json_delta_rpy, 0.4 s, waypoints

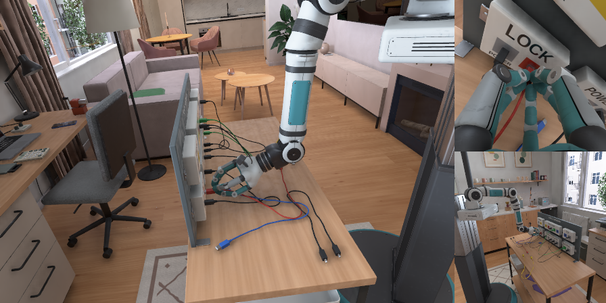R 545 448 902, 77 49 -41, 41 -87 -28, 9, tips 0 -13 146, 11 -3 145, 7 10 145, -7 11 146, -13 -5 146. Base. Camera 146 1029 1410, 45 -75 -48, -88 -47 -9

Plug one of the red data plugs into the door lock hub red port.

{"arm": {"position": {"x": 7.1, "y": 4.7, "z": 0.7}, "rotation": {"roll": 0.1, "pitch": -0.1, "yaw": -0.1}, "grip": 0.00, "thumb": {"thumb_x": 0.0, "thumb_y": 0.6, "thumb_z": -0.9}, "index": {"index_x": -0.4, "index_y": 0.1, "index_z": -0.8}, "middle": {"middle_x": -0.8, "middle_y": -1.7, "middle_z": -0.9}, "ring": {"ring_x": 0.2, "ring_y": -1.9, "ring_z": -1.2}, "little": {"little_x": 2.7, "little_y": 1.6, "little_z": -1.6}}, "base": {"forward": 0.2, "left": -0.4, "turn_left": 0.0}}
